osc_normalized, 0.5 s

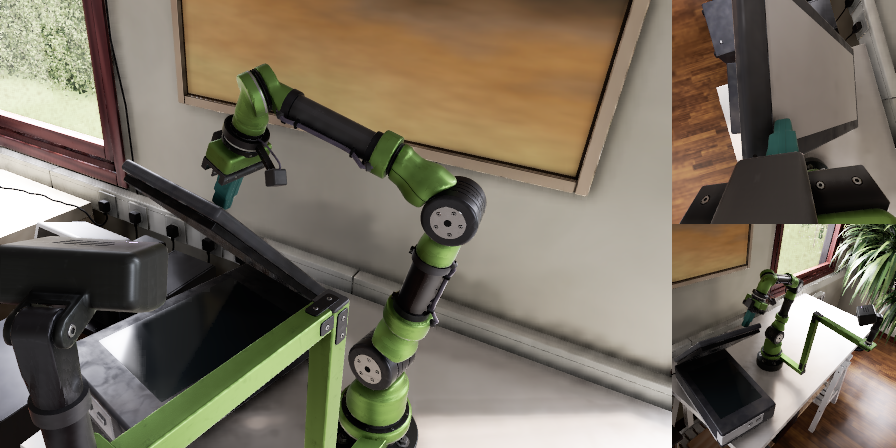R 295 70 436, 43 -3 -90, 0 -100 4, 0. Camera -279 596 790, 49 -74 -45, -82 -58 7

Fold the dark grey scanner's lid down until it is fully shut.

[0.062, 0.486, -0.545, -0.013, 0.278, 0.172, 0.99]
